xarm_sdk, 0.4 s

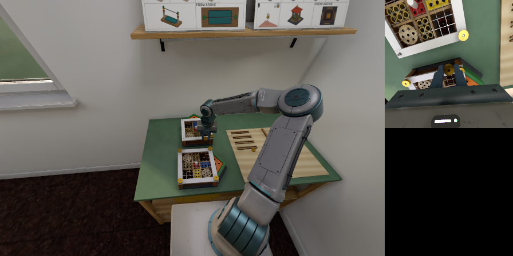R 521 25 147, 0 0 -100, -17 -99 0, 23. Base. Camera 4 144 772, 69 -5 -72, -7 -100 0
arm.set_servo_cartesian([521.1, 25.5, 146.7, -180.0, 0.0, -9.6])
arm.set_gripper_position(179)
base.move(0.0, 0.0, 0.0)

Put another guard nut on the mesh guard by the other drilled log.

arm.set_servo_cartesian([561.7, 124.0, 153.6, -180.0, -0.3, 22.3])
arm.set_gripper_position(102)
